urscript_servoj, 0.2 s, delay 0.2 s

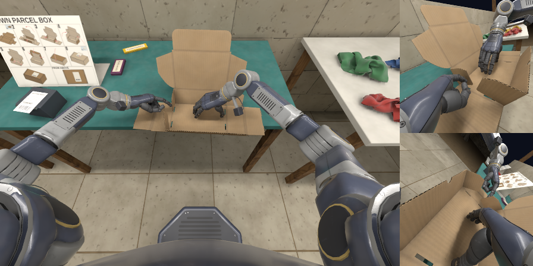R joints 26 59 -71 65 84 -66 -64, 552 -41 795, 12 1 -99, 1 100 2, 96, tips 16 -10 122, 21 106 124, 4 107 125, -13 107 122, -28 104 103. L joints 56 64 -91 68 119 -51 -42, 547 179 809, -12 -46 -88, -76 61 -21, 0, tips 33 -78 95, 29 -109 121, 5 -40 64, -10 -37 58, -22 -37 55. Torso joints 521. Base. Head 0 58. Camera 101 1 1368, 53 0 -85, 0 -100 0
servoj([0.4517, 1.0215, -1.2423, 1.1424, 1.4574, -1.1596, -1.1180]) # right
rq_move(0) # right
set_thumb([0.016, -0.010, 0.122]) # right
set_index([0.021, 0.106, 0.124]) # right
set_middle([0.004, 0.107, 0.125]) # right
set_ring([-0.013, 0.107, 0.122]) # right
set_little([-0.028, 0.104, 0.103]) # right
servoj([0.9839, 1.1084, -1.5944, 1.1916, 2.0747, -0.8876, -0.7394]) # left
rq_move(255) # left
set_thumb([0.033, -0.078, 0.095]) # left
set_index([0.029, -0.109, 0.121]) # left
set_middle([0.005, -0.040, 0.064]) # left
set_ring([-0.010, -0.037, 0.058]) # left
set_little([-0.022, -0.037, 0.055]) # left
set_torso([0.521])
set_base([0.000, 0.000, 0.0000])
set_head([0.0002, 1.0111])

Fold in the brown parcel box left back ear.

servoj([0.4425, 1.0180, -1.2533, 1.1265, 1.4485, -1.1610, -1.1151]) # right
rq_move(26) # right
set_thumb([0.019, -0.007, 0.123]) # right
set_index([0.020, 0.107, 0.124]) # right
set_middle([0.005, 0.102, 0.127]) # right
set_ring([-0.013, 0.106, 0.122]) # right
set_little([-0.029, 0.105, 0.102]) # right
servoj([0.9006, 1.0847, -1.5483, 1.1328, 2.0454, -0.9086, -0.9209]) # left
set_index([0.029, -0.108, 0.121]) # left
set_base([0.000, 0.000, -0.0001])
set_head([-0.0025, 1.0102])
